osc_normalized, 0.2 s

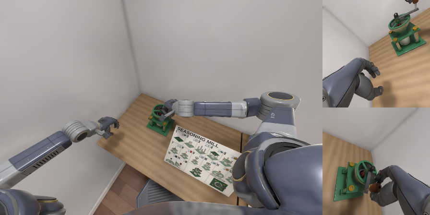R 485 -132 260, 10 -11 -99, 95 31 6, 21, tips 14 29 124, 24 64 125, 6 66 124, -10 43 56, -22 42 51. L 444 219 221, 0 -1 -100, -90 43 -1, 30, tips 15 -24 124, 24 -69 126, 6 -70 125, -10 -40 66, -21 -39 59. Base. Camera 108 -12 815, 61 -10 -79, -17 -99 0

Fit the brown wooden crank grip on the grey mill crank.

[0.000, -0.003, -0.035, 0.000, 0.000, 0.000, 0.87, 0.000, 0.000, 0.000, 0.000, 0.000, 0.000, 0.000, 0.000, 0.000, 0.000, 0.000, 0.000, 0.000, 0.000, 0.000, 0.000, 0.000, 0.000, 0.000, 0.000, 0.000, 0.36, 0.000, 0.000, 0.000, 0.000, 0.000, 0.000, 0.000, 0.000, 0.000, 0.000, 0.000, 0.000, 0.000, 0.000, 0.000, 0.000, 0.000, 0.000]
